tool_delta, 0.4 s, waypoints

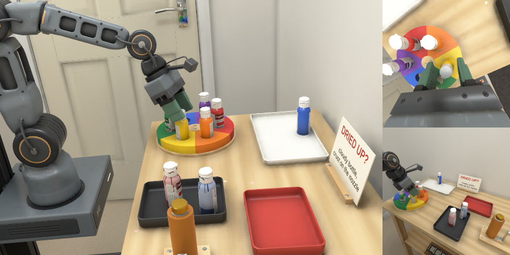R -61 387 912, 42 90 -15, -35 1 -94, 45. Base. Camera 492, -4 43 90, 100 9 0

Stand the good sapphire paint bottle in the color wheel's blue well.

R576475493500500499507 B500500500
